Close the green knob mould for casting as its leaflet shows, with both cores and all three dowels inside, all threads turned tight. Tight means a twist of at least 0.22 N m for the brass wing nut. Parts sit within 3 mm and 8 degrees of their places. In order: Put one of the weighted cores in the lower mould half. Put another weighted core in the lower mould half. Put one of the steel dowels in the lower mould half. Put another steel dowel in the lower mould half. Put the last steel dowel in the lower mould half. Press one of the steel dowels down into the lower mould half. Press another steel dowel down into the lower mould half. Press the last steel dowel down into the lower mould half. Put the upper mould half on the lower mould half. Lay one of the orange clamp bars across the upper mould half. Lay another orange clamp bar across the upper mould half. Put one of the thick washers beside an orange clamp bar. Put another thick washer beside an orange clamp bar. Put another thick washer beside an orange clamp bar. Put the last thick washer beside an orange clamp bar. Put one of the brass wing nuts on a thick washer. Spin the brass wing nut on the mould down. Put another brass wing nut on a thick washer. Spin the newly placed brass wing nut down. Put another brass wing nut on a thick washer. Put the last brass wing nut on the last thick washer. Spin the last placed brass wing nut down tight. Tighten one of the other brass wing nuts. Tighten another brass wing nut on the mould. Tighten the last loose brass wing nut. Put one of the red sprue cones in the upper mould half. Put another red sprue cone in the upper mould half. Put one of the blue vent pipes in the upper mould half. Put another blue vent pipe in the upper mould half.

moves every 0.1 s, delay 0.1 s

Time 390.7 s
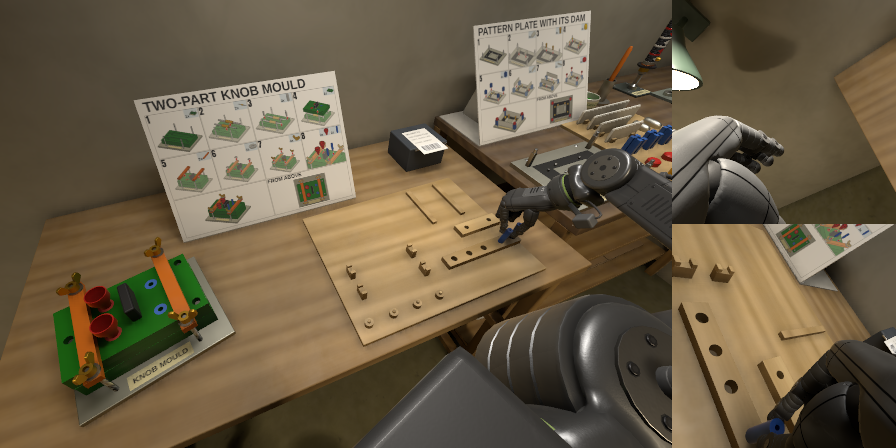C546 R590621362500600500421500561004t513524605i514544606m505536559r492533553l483533548e613572277 L367551261500600500561500421080t513510603i518411604m503410605r489410602l476412586e397517170 E462546

R466460498500498500500m500500498r500500498l500500498e501491505
R444466498500497500500e500491510
R428477498500497500500e498492517
R421487498499497500500m500501498r499501499l500501499e496490526
R418492497499497500500e494489532
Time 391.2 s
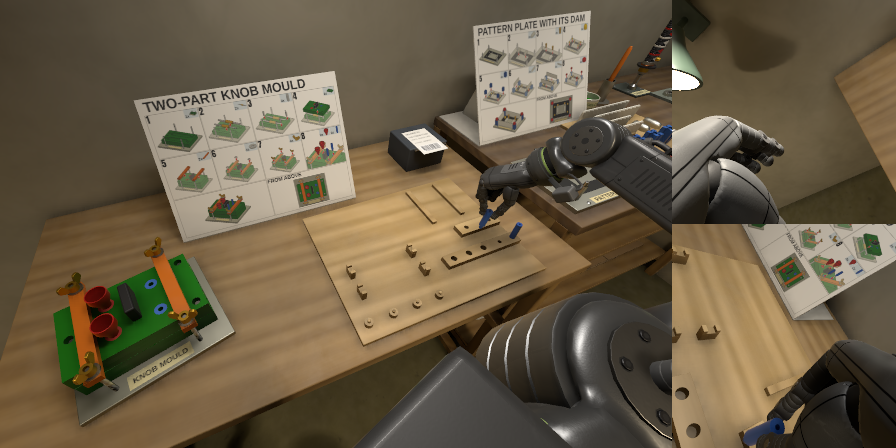C546 R571608362501600500419501559004t513524605i514544606m505536556r492533550l482533546e613568279 L367551261500600500561500421080t513510603i518411604m503410605r489410602l476412586e397517170 E462546

R417494495500497501500e491489537
R417494494500497501500e488490541
R417494492500497501500i500496498r500501499l500500499
R418493490500497501500
R418494488500497501500
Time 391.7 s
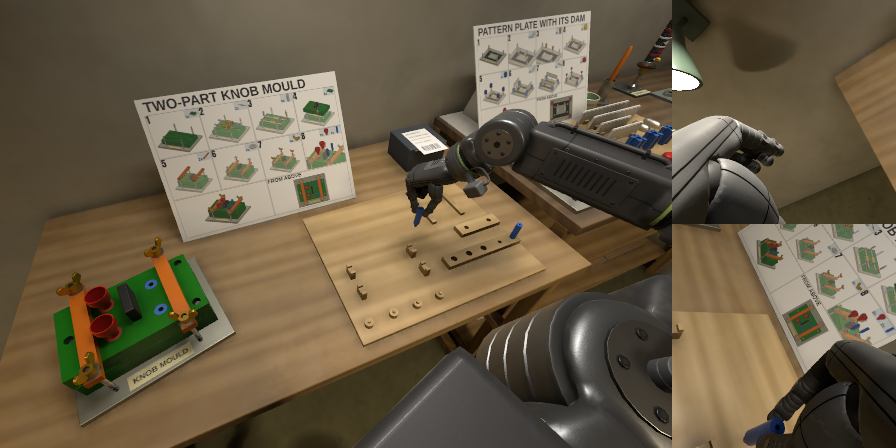C546 R537606360502600499417502555004t513524605i514544606m505537555r491535549l482534545e610563295 L367551261500600500561500421080t513510603i518411604m503410605r489410602l476412586e397517170 E462546

R418494488500497501500
R418493487500496501500
R418493485
R419493483501497501500
R419493481501497501500e438482550
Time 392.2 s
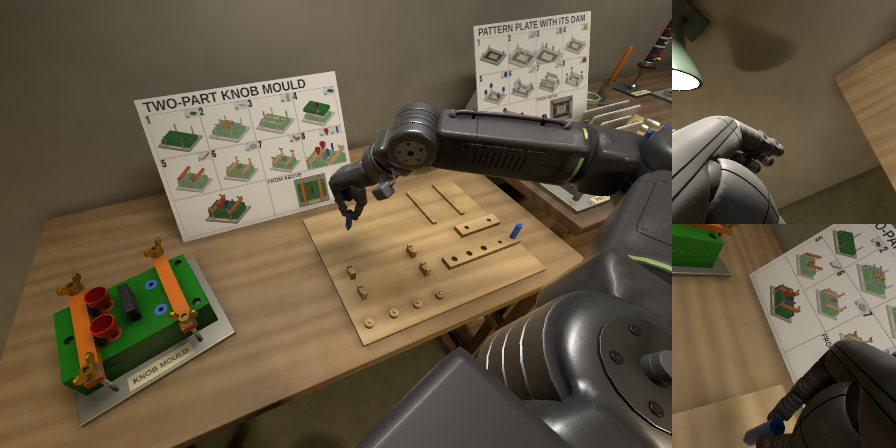C546 R503603355502600499414502551004t513524605i514544606m505537555r491535549l482534544e595556318 L367551261500600500561500421080t513510603i518411604m503410605r489410602l476412586e397517169 E462546

R420493479501497501500e434480545
R420493478500497501500
R421493477500497501500
R421493476500497501500
R421493473500497501500t502510497i501497498
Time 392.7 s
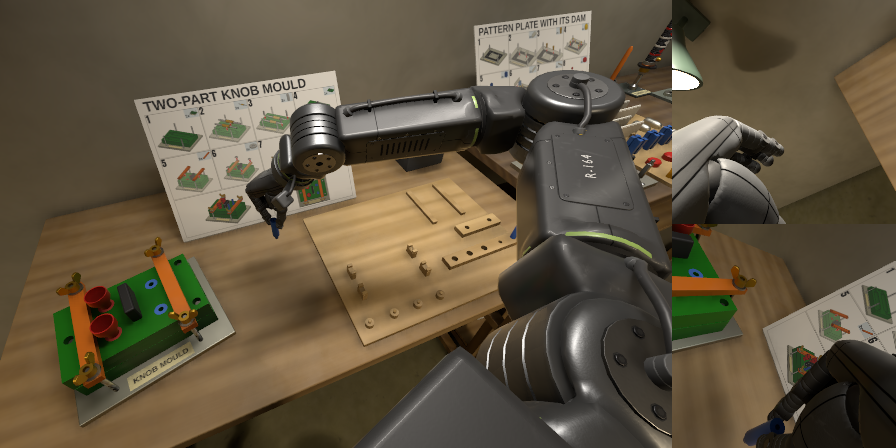C546 R469600347501600499412502548004t513524605i514544606m505537555r491535549l482534544e568549337 L368551261500600500561500421080t513510603i518411604m503410605r489410602l476412586e397517169 E462546

R422493471500497501500e419490512
R423493469500497501500e417490504
R424493468501497501500e419491497
R428497470501497501500e425497492
R435503472501497501500e432502488
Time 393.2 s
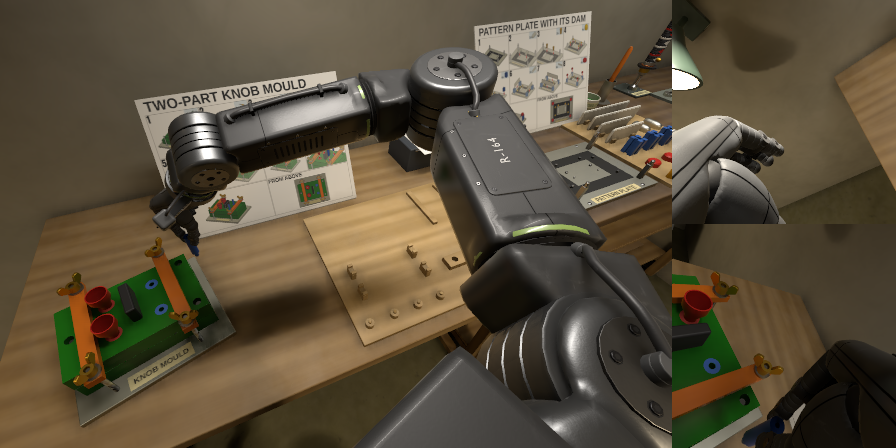C546 R437598335501600499410502544004t514524605i514544606m505537555r491535549l482534544e535545342 L368551261500600500561500421080t513510603i518411604m503410605r489410602l476412586e398517169 E462546

R449512478500497501500e446508488
R468522486
R485522494500498501500
R496516498
hold
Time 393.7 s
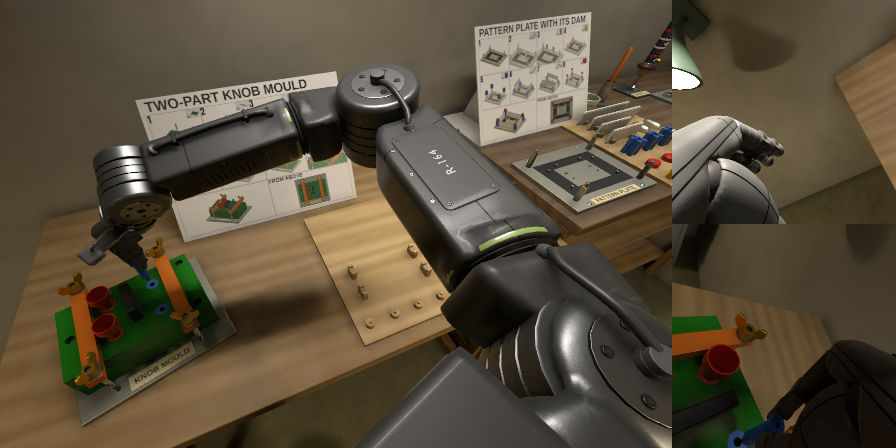C546 R420604328501600499408502540004t514524605i514544606m505537555r491535549l482534544e514548338 L368551261500600500561500421080t513510603i518411604m503410605r489410602l476412586e398518169 E462546

R501501500
hold
hold
R501499501
R500500503499500501500
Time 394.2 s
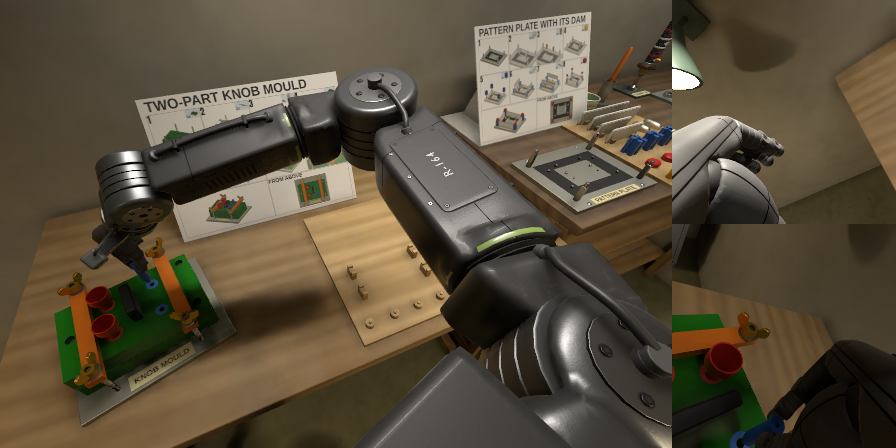C546 R420605328501600499408501540004t514524604i514544606m505537555r491535549l482534544e514549338 L368551261500600500561500421080t513510603i518411604m503410605r489410602l476412586e398518169 E462546

R500502504
R500504503
R501505501
R501506500
R501507500
